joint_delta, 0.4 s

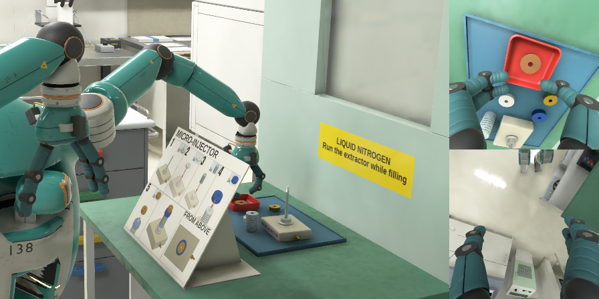R joints 107 56 -51 110 116 -111 -5, 354 -114 326, 0 0 -100, 0 100 0, 126, tips 0 -75 146, 12 74 147, -12 74 147. L joints 87 128 -128 76 -53 57 23, 92 756 48, 0 0 -100, 25 97 0, 46, tips 0 32 130, 12 -30 131, -12 -30 131. Torso joints 476. Base. Camera 1189 -831 696, -57 78 -26, 80 60 3

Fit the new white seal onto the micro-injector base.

L446488607615429487654501t500500500i500501500m500499500 B500500500
